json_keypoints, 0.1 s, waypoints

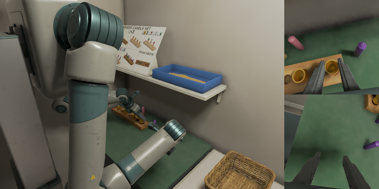R 336 -213 97, 18 47 -87, 98 1 21, 59. L 546 116 67, 57 -5 -82, -8 -100 0, 33. Base. Camera -149 -649 705, 61 68 -41, 74 -67 0
{"right": {"points": [314.7, -269.5, 200.5, 297.5, -213.5, 88.6, 374.7, -213.1, 104.8]}, "left": {"points": [477.2, 122.5, 165.8, 543.4, 89.9, 67.4, 547.8, 142.9, 67.3]}, "base": [0.0, 0.0, 0.000]}

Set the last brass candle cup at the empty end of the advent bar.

{"right": {"points": [314.7, -269.3, 200.4, 297.5, -213.2, 88.5, 374.8, -212.7, 104.8]}, "left": {"points": [477.8, 122.9, 156.5, 544.0, 94.4, 58.1, 548.3, 137.4, 58.1]}, "base": [-0.8, 0.1, 0.000]}
